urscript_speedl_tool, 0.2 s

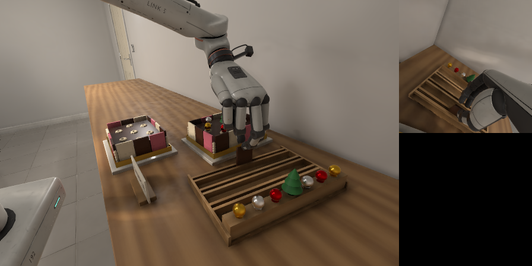R 103 225 451, 0 100 0, 40 0 -92, 15, tips 22 48 176, 34 84 178, 9 84 178, -14 57 94, -30 55 84. Camera 1121, -3 41 91, 100 6 0

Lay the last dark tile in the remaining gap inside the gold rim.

speedl(in_tool([-0.003, -0.002, 0.048, 0.00, 0.00, 0.00]), a=5)
rq_move(239)
set_thumb([0.000, 0.000, 0.000])
set_index([0.000, -0.011, 0.001])
set_middle([0.000, -0.009, 0.000])
set_ring([0.000, 0.000, 0.000])
set_little([0.000, 0.000, 0.000])
